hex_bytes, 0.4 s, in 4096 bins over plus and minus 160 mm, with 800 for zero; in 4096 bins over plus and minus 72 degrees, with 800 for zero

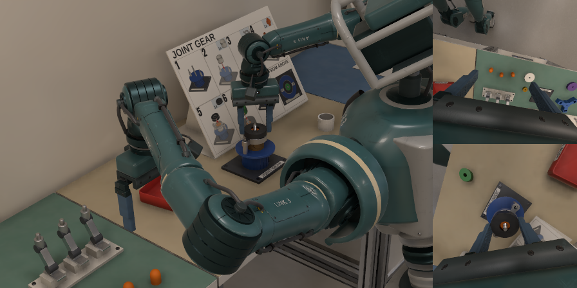R 63 853 1557, 0 100 0, -100 0 -9, 55. L -135 713 1027, 0 100 0, -65 0 -76, 110. Base. Camera 964, -2 50 87, 100 4 0

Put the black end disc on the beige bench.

7DE7B75C8800800800956800800800800800800000800800800
